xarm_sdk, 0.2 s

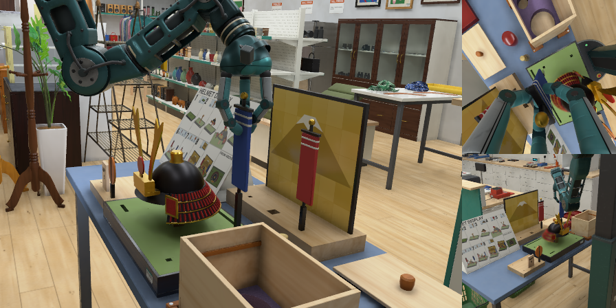R 407 -271 1045, -2 -16 -99, -50 86 -13, 2, tips 0 -6 151, 13 8 152, -6 3 151. Base. Camera -27 -951 1208, 49 83 -26, 86 -50 5
arm.set_servo_cartesian([407.2, -270.6, 1045.0, -172.7, -5.6, -150.6])
arm.set_gripper_position(11)
arm.move_thumb(0.0, -5.7, 150.8)
arm.move_index(13.3, 7.7, 151.9)
arm.move_middle(-5.7, 3.3, 150.6)
base.move(0.0, 0.0, 0.0)

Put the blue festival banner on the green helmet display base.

arm.set_servo_cartesian([400.9, -277.8, 1038.9, -172.5, -5.9, -150.7])
arm.set_gripper_position(137)
arm.move_thumb(0.0, 15.4, 136.4)
arm.move_index(-17.7, -9.3, 128.9)
arm.move_middle(21.4, -12.6, 126.9)
